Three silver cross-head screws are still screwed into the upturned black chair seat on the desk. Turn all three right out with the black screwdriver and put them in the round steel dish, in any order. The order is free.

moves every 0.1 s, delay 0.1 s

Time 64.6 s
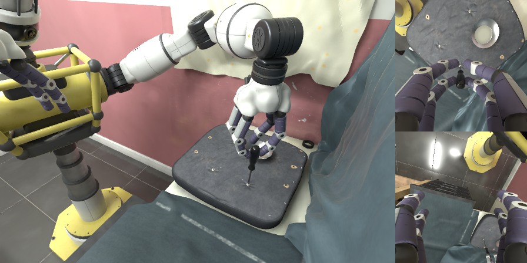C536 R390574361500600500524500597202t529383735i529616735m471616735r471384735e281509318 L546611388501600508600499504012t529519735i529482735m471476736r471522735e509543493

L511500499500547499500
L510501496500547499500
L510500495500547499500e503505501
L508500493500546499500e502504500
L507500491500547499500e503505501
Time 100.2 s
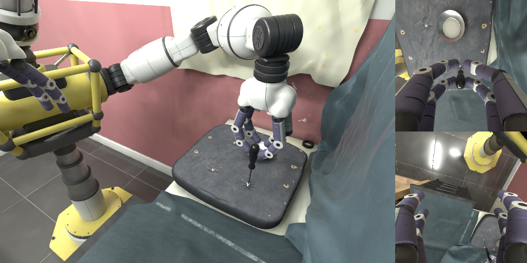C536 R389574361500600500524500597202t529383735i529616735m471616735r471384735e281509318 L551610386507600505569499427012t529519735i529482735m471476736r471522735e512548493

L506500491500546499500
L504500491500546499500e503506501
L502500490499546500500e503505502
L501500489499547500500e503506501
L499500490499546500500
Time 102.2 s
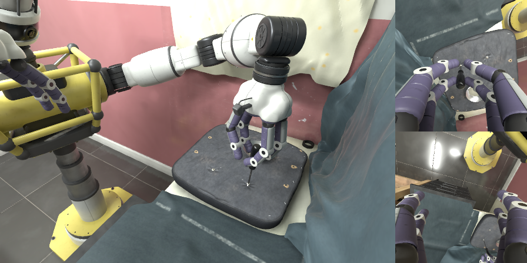C536 R389574361500600500524500597202t529383735i529616735m471616735r471384735e281509318 L541610377493600496436499577012t529519735i529482735m471476736r471522735e517562489

L508504495500457501500
L510504496500451501500e499495504
L512504497500449500500e498493506
L512504499499450500500e500495507
L511504501499451500500e500495508
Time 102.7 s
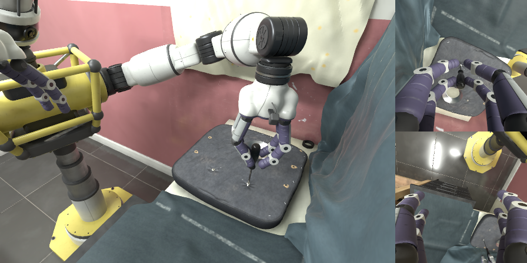C536 R389574361500600500524500597202t529383735i529616735m471616735r471384735e281509318 L547610374499600493400499497012t529519735i529482735m471476735r471522735e516558489

L512504503499450500500e499493508
L510504504499453499500
L510504507499452499500
L509504508499451499500
L507504510499452500500
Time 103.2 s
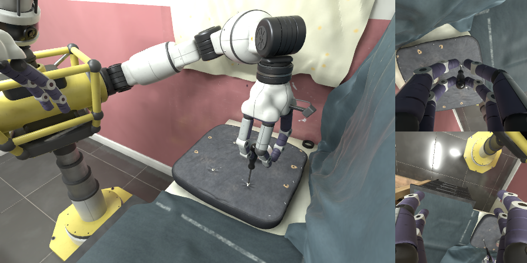C536 R389574361500600500524500597202t529383735i529616735m471616735r471384735e281509318 L552610377505600494434499425012t529519735i529482735m471476736r471522735e515555491

L505504510499452500500e498492506
L503504511500451499500
L501504511500451499500
L500504510500453499500
L498504511500452499500
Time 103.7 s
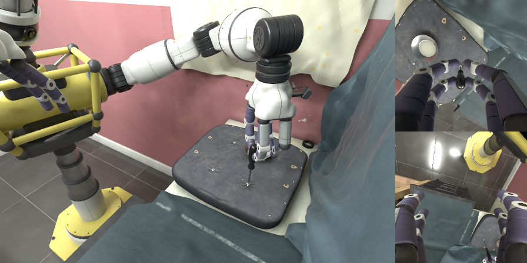C536 R389574361500600500524500597202t529383735i529616735m471616735r471384735e281509318 L553610383508600500526498403012t529519735i529482735m471476735r471522735e513551493

L496504510501451500500e496492500
L494504508501452500500e495490498
L493504507501453499500
L492504506501453499500
L491504504501452500500
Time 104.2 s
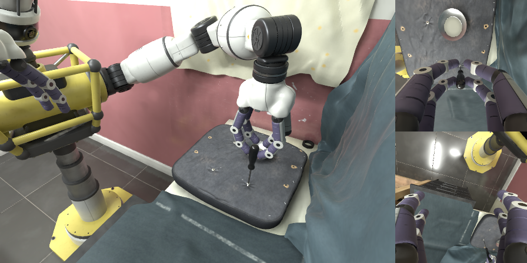C536 R389574361500600500524500597202t529383735i529616735m471616735r471384735e281509318 L549610387505600506588498452012t529519735i529482735m471476735r471522735e512547493

L491504502501451500500e495493496
L491504500501451500500e494492496
L490504499501453500500e495493496
L491504497501453500500e496494496
L492504495501452501500e496494495
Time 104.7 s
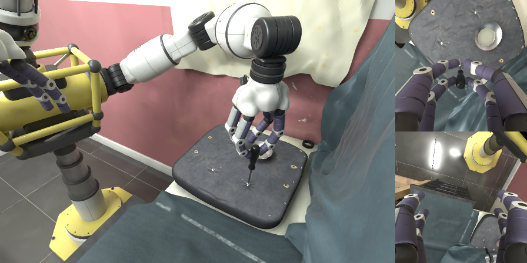C536 R389574361500600500524500597202t529383735i529616735m471616735r471384735e281509318 L543610387499600507592498540012t529519735i529482735m471476735r471522735e509543492

L493504494501452501500
L495504492501452501500
L496504491501452501500
L497504492500458501500
L499504494500468500500
